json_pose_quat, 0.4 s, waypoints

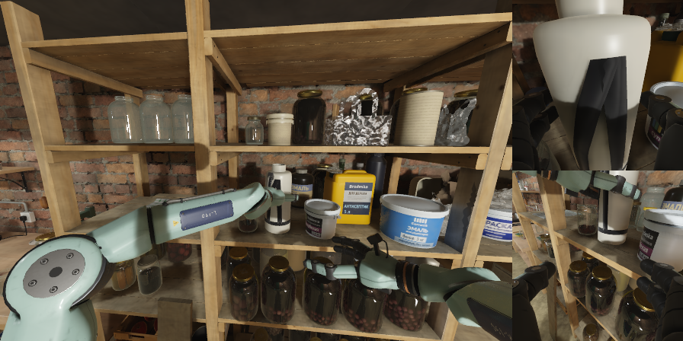R 540 -159 51, 71 65 -27, 67 -74 -2, 128, tips 0 -76 176, 15 74 178, -15 74 178. L 766 -18 157, 93 -28 -25, -29 -96 0, 125, tips 0 76 177, 15 -71 178, -15 -71 178. Camera 63 9 392, 98 9 -18, 9 -100 0
{"right": {"position": [0.540, -0.159, 0.051], "rotation": [0.226, -0.745, -0.283, -0.560], "gripper": 0.128, "thumb": [0.000, -0.076, 0.176], "index": [0.015, 0.074, 0.178], "middle": [-0.015, 0.074, 0.178]}, "left": {"position": [0.766, -0.018, 0.157], "rotation": [0.089, 0.780, -0.116, 0.608], "gripper": 0.125, "thumb": [0.000, 0.076, 0.177], "index": [0.015, -0.071, 0.178], "middle": [-0.015, -0.071, 0.178]}}

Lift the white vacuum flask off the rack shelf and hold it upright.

{"right": {"position": [0.540, -0.159, 0.052], "rotation": [0.227, -0.745, -0.283, -0.560]}, "left": {"position": [0.769, -0.019, 0.157], "rotation": [0.090, 0.779, -0.115, 0.610], "gripper": 0.112, "thumb": [0.000, 0.070, 0.177], "index": [0.015, -0.063, 0.178], "middle": [-0.015, -0.063, 0.178]}}
